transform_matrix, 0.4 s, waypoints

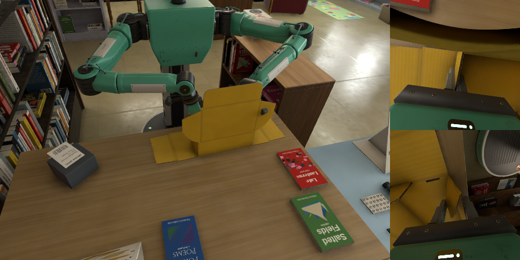R 542 -20 45, 0 28 -96, -100 1 0, 41. L 644 175 17, 29 0 -96, 0 -100 0, 2. Base. Camera 1338 -257 750, -71 20 -67, 25 97 3
right matrix: -0.006 -1.000 0.002 0.542 -0.960 0.006 0.279 -0.020 -0.279 0.000 -0.960 0.045; gripper: 0.041
left matrix: 0.957 0.003 0.289 0.644 0.004 -1.000 -0.001 0.175 0.289 0.002 -0.957 0.017; gripper: 0.002
base: 0.000 0.000 0.000

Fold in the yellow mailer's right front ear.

right matrix: -0.006 -1.000 0.001 0.544 -0.960 0.006 0.280 -0.020 -0.280 0.001 -0.960 0.043; gripper: 0.024
left matrix: 0.960 -0.003 0.278 0.646 -0.002 -1.000 -0.002 0.176 0.278 0.001 -0.960 -0.008; gripper: 0.000
